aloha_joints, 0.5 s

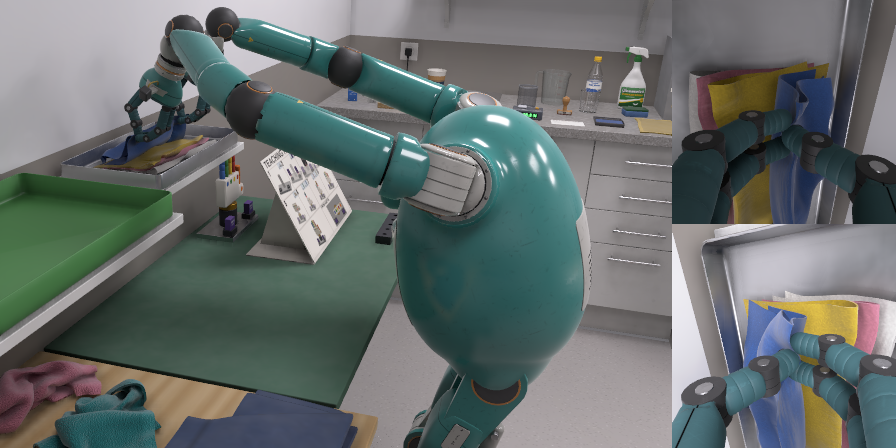R joints 114 32 -65 49 -104 87 39, 688 -78 409, 47 0 -88, -88 -2 -47, 0, tips 0 2 140, 12 12 144, -12 10 146. L joints 113 37 -67 55 -102 88 44, 679 101 405, 46 1 -89, 89 2 46, 0, tips 0 7 141, 12 -3 144, -12 -2 145. Torso joints 469. Base. Camera -131 1350 776, 27 -89 -36, -95 -31 3
[1.981, 0.654, -1.175, 0.966, -1.778, 1.528, 0.759, 0.00, 0.000, 0.007, 0.141, 0.012, -0.003, 0.144, -0.012, -0.002, 0.145, 1.993, 0.565, -1.138, 0.847, -1.813, 1.520, 0.684, 0.00, 0.000, 0.002, 0.140, 0.012, 0.012, 0.144, -0.012, 0.010, 0.146, 0.469, 0.000, 0.000, 0.000]

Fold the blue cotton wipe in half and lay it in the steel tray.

[1.971, 0.639, -1.162, 0.939, -1.693, 1.635, 0.741, 0.00, 0.000, -0.010, 0.131, 0.012, 0.014, 0.135, -0.012, 0.016, 0.134, 1.985, 0.551, -1.124, 0.820, -1.735, 1.631, 0.667, 0.00, 0.000, 0.017, 0.130, 0.012, -0.003, 0.137, -0.012, -0.010, 0.136, 0.469, 0.000, 0.000, 0.000]
